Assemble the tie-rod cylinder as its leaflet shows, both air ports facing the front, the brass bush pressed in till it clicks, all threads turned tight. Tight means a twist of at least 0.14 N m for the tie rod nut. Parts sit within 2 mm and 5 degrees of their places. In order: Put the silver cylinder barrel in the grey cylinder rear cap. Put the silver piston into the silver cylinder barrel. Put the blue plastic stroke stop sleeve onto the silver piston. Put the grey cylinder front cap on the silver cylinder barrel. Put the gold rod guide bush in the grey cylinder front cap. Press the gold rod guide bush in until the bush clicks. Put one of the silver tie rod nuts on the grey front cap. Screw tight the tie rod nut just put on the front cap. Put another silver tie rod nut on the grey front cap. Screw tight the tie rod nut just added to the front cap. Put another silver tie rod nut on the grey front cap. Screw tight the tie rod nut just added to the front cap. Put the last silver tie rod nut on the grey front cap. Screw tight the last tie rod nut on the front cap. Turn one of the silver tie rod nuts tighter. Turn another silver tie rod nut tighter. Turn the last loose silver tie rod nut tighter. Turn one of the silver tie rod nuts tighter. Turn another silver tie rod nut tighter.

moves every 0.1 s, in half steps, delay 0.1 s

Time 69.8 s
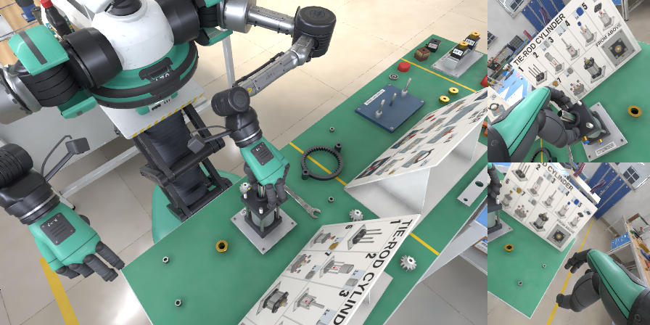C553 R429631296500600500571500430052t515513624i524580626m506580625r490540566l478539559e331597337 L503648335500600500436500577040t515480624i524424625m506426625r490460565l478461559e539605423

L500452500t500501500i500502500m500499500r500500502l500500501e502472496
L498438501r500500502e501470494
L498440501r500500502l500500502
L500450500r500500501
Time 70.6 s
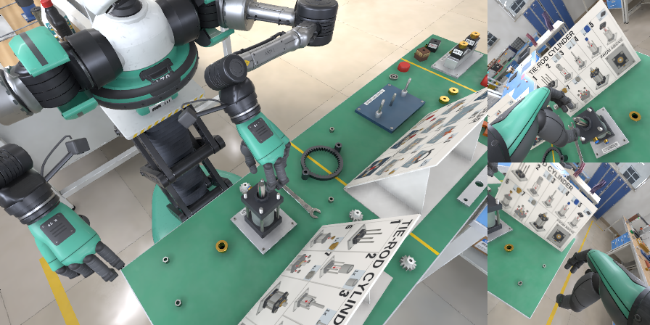C553 R429631296500600500571500430052t515513624i524580626m506580625r490540566l478539559e331597337 L503631335500600500436500577040t515481624i524426625m506425625r490460566l479461560e539597421

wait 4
L498500501
hold
hold
hold
Lt500501500i500498500m500501500
Lt500507501i499490502m499510495
Lt500518501i496479501m499523480
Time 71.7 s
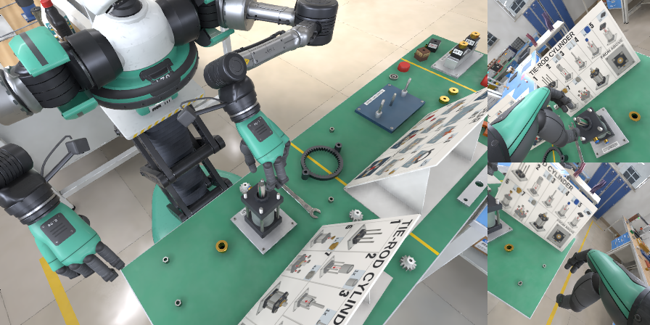C553 R429631296500600500571500430052t515513624i524580626m506580625r490540566l478539559e331597337 L503631335500600500436500577042t515482625i524423626m506428625r490460566l479461560e539597421

Lt500527500i495477500m499529460
Lt500524498i494479497m500520456
Lt500516497i498488497m500508472
Li496494498m501500488
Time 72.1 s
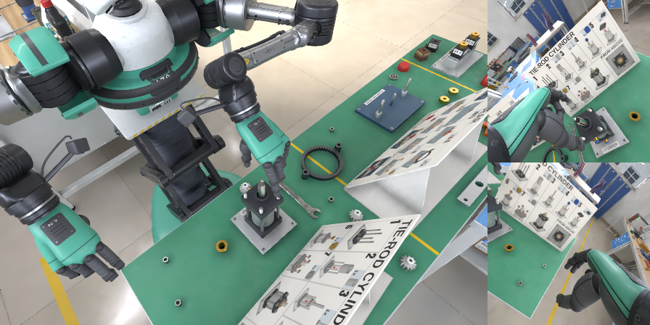C553 R429631296500600500571500430052t515513624i524580626m506580625r490540566l478539559e331597337 L503631335500600500436500577067t515508624i518398625m505456582r490460566l479461560e539597421

Lm501500496
hold
hold
hold
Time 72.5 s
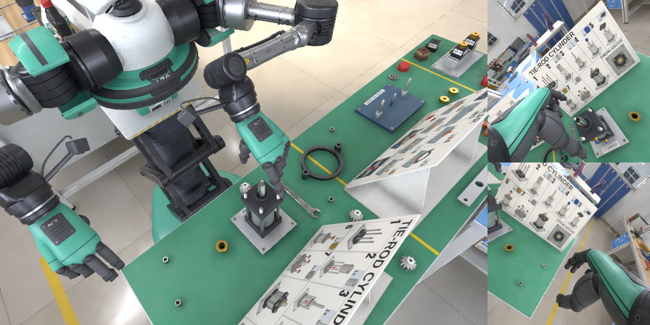C553 R429631296500600500571500430052t515513624i524580626m506580625r490540566l478539559e331597337 L503631335500600500436500577072t515512623i515395624m506456575r490460566l479461560e539597421

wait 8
R517514510500492500500 L511492515t500491502i500503501
R537530517500482500500 L524484532500502500500t500486502i500509502
R556544526500472500500 L543490555t500484501i500512501
R571554532500466500500 L559500574500502500500t500488500i500511500e531502594
